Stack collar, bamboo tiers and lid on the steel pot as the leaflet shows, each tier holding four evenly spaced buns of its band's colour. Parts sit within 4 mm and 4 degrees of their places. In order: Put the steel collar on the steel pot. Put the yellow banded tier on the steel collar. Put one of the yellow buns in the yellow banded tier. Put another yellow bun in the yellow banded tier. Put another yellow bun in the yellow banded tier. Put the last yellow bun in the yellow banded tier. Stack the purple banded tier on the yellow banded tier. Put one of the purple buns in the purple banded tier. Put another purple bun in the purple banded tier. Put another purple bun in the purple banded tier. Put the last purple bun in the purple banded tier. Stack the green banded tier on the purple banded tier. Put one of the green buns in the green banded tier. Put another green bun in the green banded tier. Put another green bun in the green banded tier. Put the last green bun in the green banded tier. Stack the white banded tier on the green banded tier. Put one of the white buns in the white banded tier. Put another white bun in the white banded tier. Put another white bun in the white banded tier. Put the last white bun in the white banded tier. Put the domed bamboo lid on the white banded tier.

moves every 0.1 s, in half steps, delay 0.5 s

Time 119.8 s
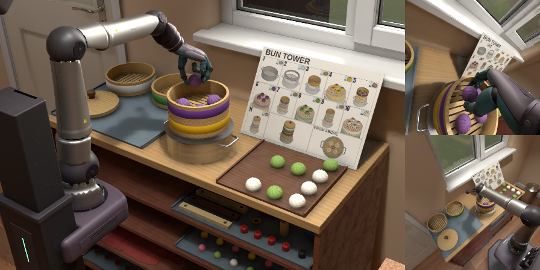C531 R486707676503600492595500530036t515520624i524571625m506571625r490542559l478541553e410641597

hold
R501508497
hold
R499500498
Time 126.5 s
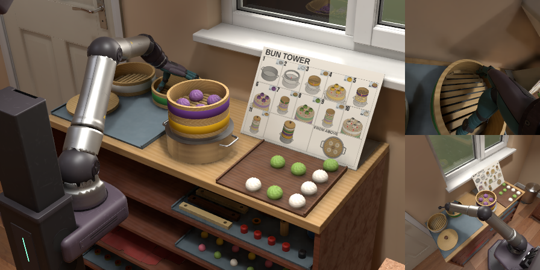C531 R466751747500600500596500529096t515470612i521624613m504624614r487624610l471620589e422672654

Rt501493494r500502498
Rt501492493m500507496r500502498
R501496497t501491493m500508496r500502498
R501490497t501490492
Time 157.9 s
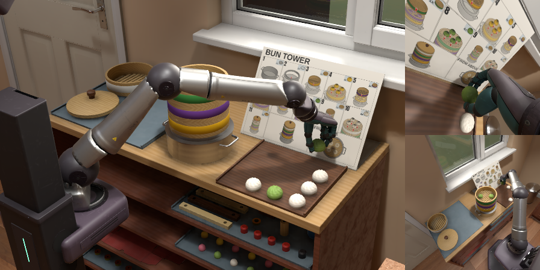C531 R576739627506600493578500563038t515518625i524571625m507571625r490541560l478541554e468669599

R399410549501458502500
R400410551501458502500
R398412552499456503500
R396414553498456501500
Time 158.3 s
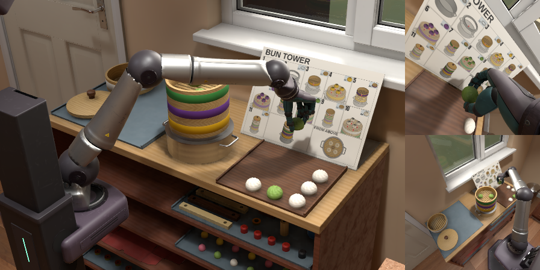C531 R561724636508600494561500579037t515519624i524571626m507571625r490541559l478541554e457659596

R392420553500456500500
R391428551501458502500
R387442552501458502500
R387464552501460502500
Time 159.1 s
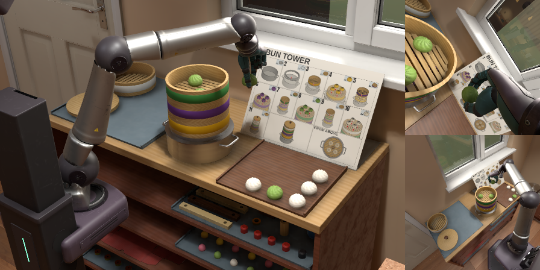C531 R526696653510600498515500599037t515519624i524571626m507571625r490541559l478541554e438648594

R473506509500490500500
hold
hold
hold
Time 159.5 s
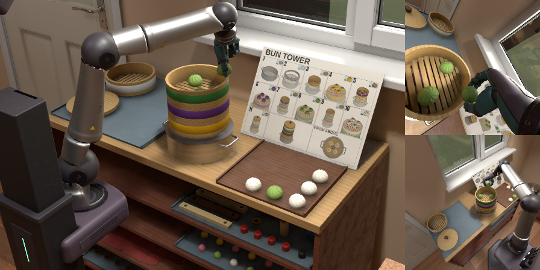C531 R508692662510600501493500600037t515519624i524571626m507570625r490541559l478541554e431645594

R497524499
R497548502
R497566502
R497564499
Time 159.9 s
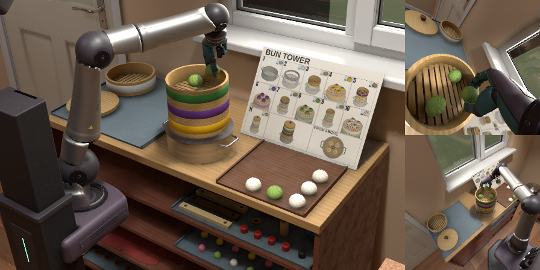C531 R501693665509600501484500599037t515519624i524571626m507570625r490541559l478541554e428644594

R499550498
R499534498
R499518498
hold
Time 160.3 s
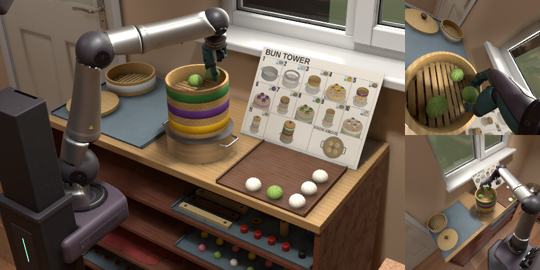C531 R501698666509600501484500599037t515519624i524571626m507570625r490541559l478541554e428644594

hold
hold
hold
hold
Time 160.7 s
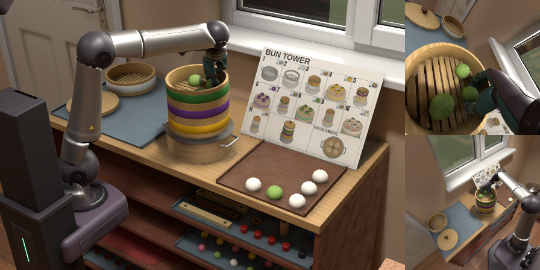C531 R501706666509600501484500599037t515519624i524571626m507570625r490541559l478541554e429644594

Rt502505499i500497499
R496496498
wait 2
R499498498
hold
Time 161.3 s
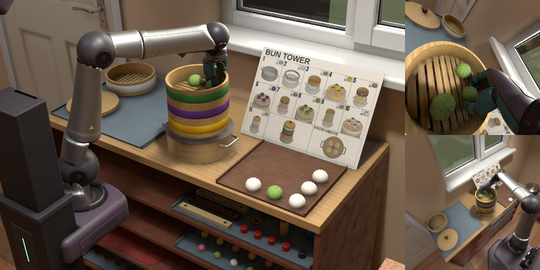C531 R500707666509600501484500599036t515519624i524571626m507570625r490541559l478541554e429644594

Rt499505500m499498500
Rt499504500i500498500m499499500
Rt500501500i500499500m500499500
R499496498t501499500i500501500m501501500
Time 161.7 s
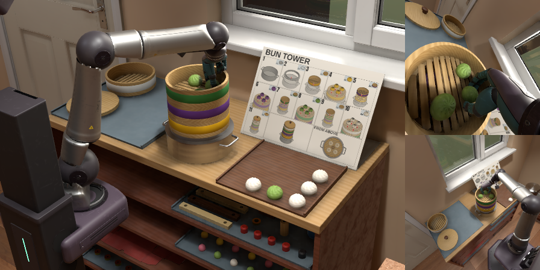C531 R500707666509600501484500599036t516519624i524571625m507570625r490541559l478541554e428644594

R499494498t501497500i500503500m501503500
R499488498t501495500i500506500m500506500
R499476498t500490500i500512500m500513500r500500502l500499502
R499460494t499493500r500498503l500499504
R502436476500502500500r500498504
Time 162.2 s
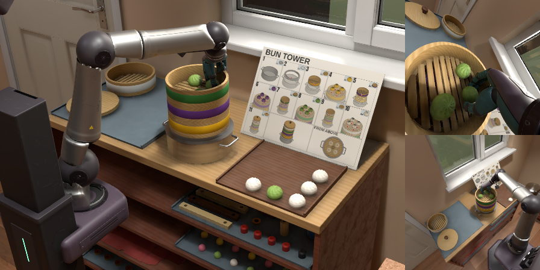C531 R500707666509600501484500599037t515519625i524571625m506570625r490541559l478541554e428644594

R508420454l501499503
R526422425500504500500r500500502l501500501
R542440404r500500502l501500501
R561472389l500500501
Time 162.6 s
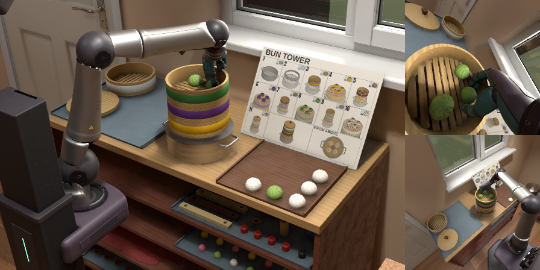C531 R500705666509600501484500599049t516513625i524577625m507577625r490541560l478541554e428644594

R569504384500502500500r500501502
R570536386
R566558390
R560576396
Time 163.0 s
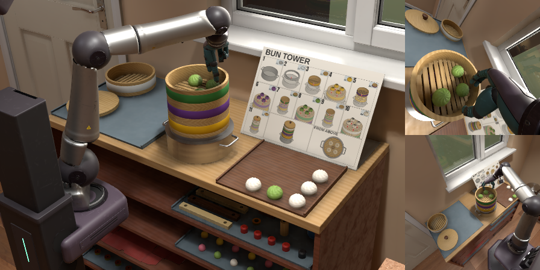C531 R503692658509600501485500599060t515509625i524584625m507584625r490539564l479539558e426644593

R556588401
R552594406
R550598407500498500500
R549600409
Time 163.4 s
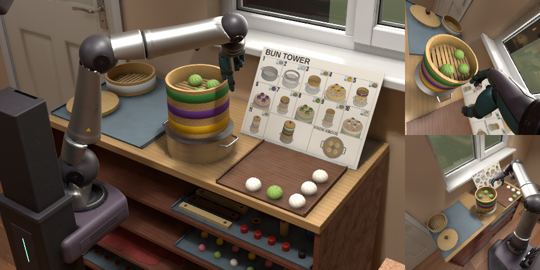C531 R514693639509600501486500599060t515509625i524584625m507584625r490540566l478539559e431645590

R548600410
R546600411
R545600410498498501500
R546602411
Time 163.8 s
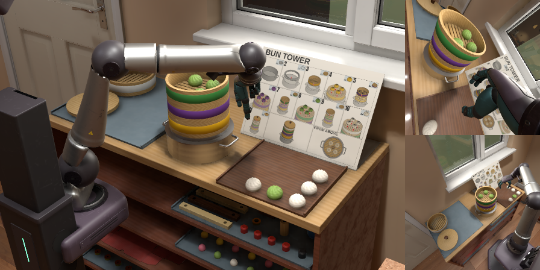C531 R524708622509600502486500599060t515509625i524584625m507584625r490540566l478539559e439648586

R545600414
R539588424499498498500
R530570436
R519542461
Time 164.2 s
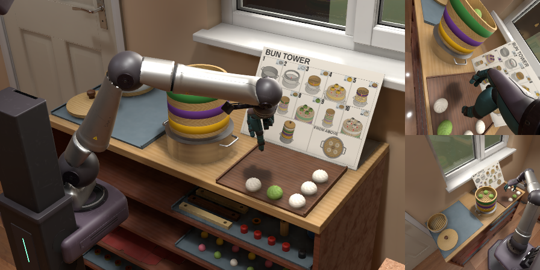C531 R532725607509600502485499599060t515509625i524584625m507584625r490540566l478539559e449653581

R507520480
hold
hold
R498498501
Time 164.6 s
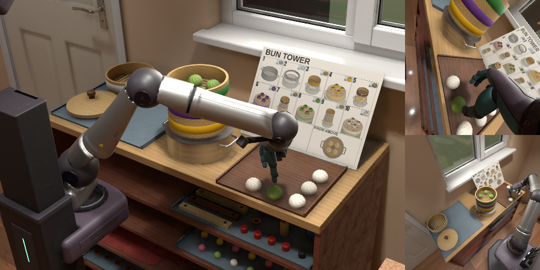C531 R540742593508600501484500599060t515509625i524584625m507584625r490540566l478539559e460662575

hold
R498514501t500505500i500495500m500495500
R497542502
R497558502t500505500i500495500m500495500
